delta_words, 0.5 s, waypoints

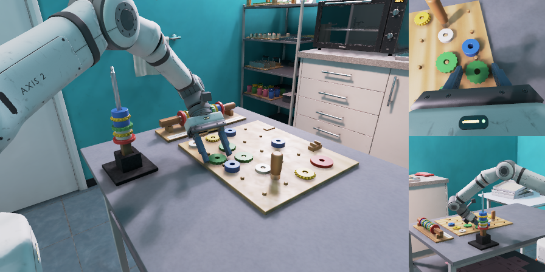R 23 362 657, 32 71 -63, -89 0 -46, 63. Base. Camera 389, -2 42 91, 100 4 0

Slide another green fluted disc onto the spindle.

R down 1 near 1 tipaway 0 close 20 B500500500
